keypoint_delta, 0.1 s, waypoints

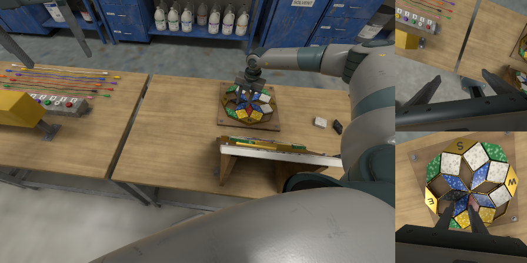R 238 674 613, 0 100 0, 87 0 -49, 43. L -357 264 400, 0 100 0, 94 0 34, 128. Base. Head -20 57. Camera 734, 0 84 54, 100 0 0

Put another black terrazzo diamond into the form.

R522484494493500506510500495 L500500500499500500499500500 B500500500 E500500
